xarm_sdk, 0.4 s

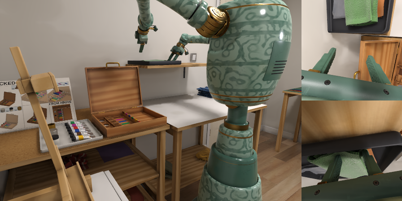R 629 -62 370, 12 58 -81, -99 5 -11, 47. L 575 266 468, 70 -23 -67, -64 22 -74, 70. Base. Camera -522 945 397, 80 -56 -23, -57 -82 0
right.set_servo_cartesian([629.2, -61.7, 369.8, -172.4, 35.3, -88.3])
right.set_gripper_position(363)
left.set_servo_cartesian([575.0, 266.1, 468.4, -132.3, 0.2, -108.4])
left.set_gripper_position(538)
base.move(0.0, 0.0, 0.0)

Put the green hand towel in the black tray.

right.set_servo_cartesian([625.6, -61.1, 367.8, -173.4, 35.0, -88.9])
right.set_gripper_position(471)
left.set_servo_cartesian([575.2, 266.0, 468.3, -132.4, 0.3, -108.4])
left.set_gripper_position(542)
